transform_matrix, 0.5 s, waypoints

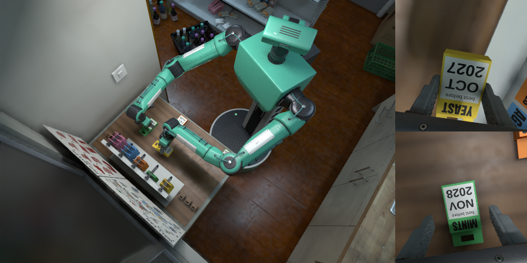R 680 -247 83, -20 -7 -98, -33 94 0, 76. L 674 -42 92, 38 12 -92, 81 43 40, 55. Base. Camera 745 407 1441, -20 -30 -93, -85 53 1
right matrix: -0.923 -0.328 -0.200 0.680 -0.321 0.945 -0.065 -0.247 0.211 0.004 -0.978 0.083; gripper: 0.076
left matrix: -0.444 0.810 0.384 0.674 0.894 0.432 0.122 -0.042 -0.067 0.397 -0.915 0.092; gripper: 0.055
base: 0.000 0.000 0.000

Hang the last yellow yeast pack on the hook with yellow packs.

right matrix: -0.911 -0.328 -0.248 0.680 -0.318 0.945 -0.083 -0.245 0.262 0.003 -0.965 0.074
left matrix: -0.642 0.344 0.685 0.669 0.637 0.736 0.228 0.021 -0.426 0.583 -0.692 0.130; gripper: 0.052
